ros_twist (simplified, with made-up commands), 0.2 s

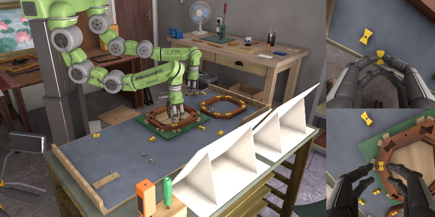R 597 -201 976, 1 0 -100, -48 88 -1, 32, tips 19 -24 147, 18 24 146, -18 24 146, -18 -24 146. L 649 269 918, 0 0 -100, -19 -98 0, 5, tips 18 10 146, 18 -11 146, -18 -6 144, -18 5 144. Base. Camera 759 -1353 1633, -17 87 -46, 98 18 -2

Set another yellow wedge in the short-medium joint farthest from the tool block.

right_twist: {linear: {x: 0.004, y: 0.002, z: 0.039}, angular: {x: 0.00, y: 0.02, z: 0.00}}
right_gripper: {position: 0.032}
right_thumb: {thumb_x: 0.000, thumb_y: 0.000, thumb_z: 0.000}
right_index: {index_x: 0.000, index_y: 0.000, index_z: 0.000}
right_middle: {middle_x: 0.000, middle_y: 0.000, middle_z: 0.000}
right_ring: {ring_x: 0.000, ring_y: 0.000, ring_z: 0.000}
left_twist: {linear: {x: -0.017, y: -0.055, z: 0.145}, angular: {x: 0.00, y: 0.00, z: 0.00}}
left_gripper: {position: 0.000}
left_thumb: {thumb_x: 0.000, thumb_y: -0.010, thumb_z: -0.005}
left_index: {index_x: 0.000, index_y: 0.015, index_z: -0.010}
left_middle: {middle_x: 0.000, middle_y: 0.009, middle_z: -0.009}
left_ring: {ring_x: 0.000, ring_y: -0.009, ring_z: -0.009}
cmd_vel: {linear: {x: 0.000, y: 0.000}, angular: {z: 0.00}}
